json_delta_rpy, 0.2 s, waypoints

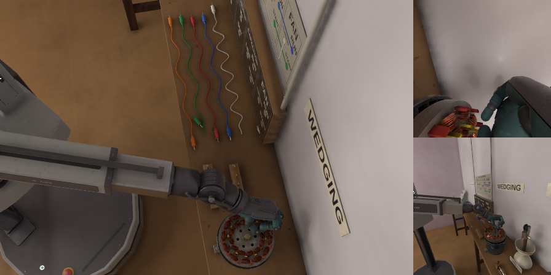R 712 354 141, 61 -35 -71, 54 84 6, 0, tips 15 38 101, 19 59 104, 7 36 87, -8 31 78, -18 32 70. Base. Camera 694 116 1342, -22 27 -94, 77 64 0

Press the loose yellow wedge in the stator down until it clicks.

{"arm": {"position": {"x": 0.0, "y": -0.7, "z": -8.7}, "rotation": {"roll": 0.0, "pitch": 0.0, "yaw": -0.1}, "thumb": {"thumb_x": 2.9, "thumb_y": -1.0, "thumb_z": 2.3}, "index": {"index_x": 0.0, "index_y": 0.0, "index_z": -0.1}, "middle": {"middle_x": 0.0, "middle_y": -0.4, "middle_z": -0.1}, "ring": {"ring_x": -0.6, "ring_y": -0.8, "ring_z": -0.7}, "little": {"little_x": 0.4, "little_y": 0.3, "little_z": 0.5}}}
